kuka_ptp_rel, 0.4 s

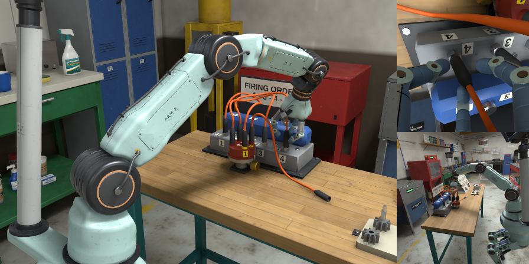R joints 19 37 60 24 72 -85, 609 -116 928, 13 30 -94, 49 81 33, 38, tips 0 -27 146, 24 13 146, -23 14 147. Torso joints 164. Base. Camera -488 -601 1392, 74 57 -36, 61 -80 -2

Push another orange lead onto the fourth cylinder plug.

PTP_REL {A1 -6.34, A2 2.18, A3 -7.77, A4 -17.58, A5 6.25, A6 10.79}
GRIP(36.9)
SET_index({index_x -1.0, index_y -0.2, index_z -0.1})
SET_middle({middle_x 0.6, middle_y -1.0, middle_z -0.6})
